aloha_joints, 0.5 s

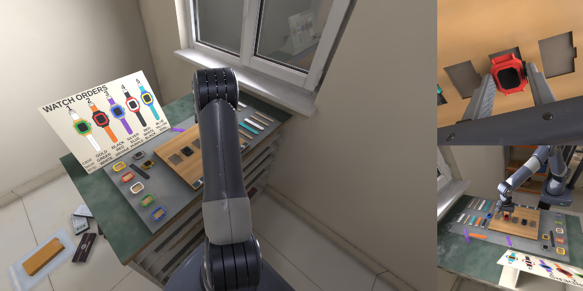R joints 36 52 61 0 67 -38, 520 -330 920, 0 1 -100, 5 -100 -1, 41. Torso joints 503. Base. Head -43 46. Camera 0 97 1530, 50 -48 -72, -69 -73 0
[0.624, 0.914, 1.064, 0.002, 1.169, -0.671, 0.37, 0.503, 0.000, 0.000, 0.000, -0.759, 0.808]

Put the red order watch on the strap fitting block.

[0.625, 0.934, 1.087, 0.000, 1.121, -0.672, 0.29, 0.503, 0.000, 0.000, 0.000, -0.759, 0.808]
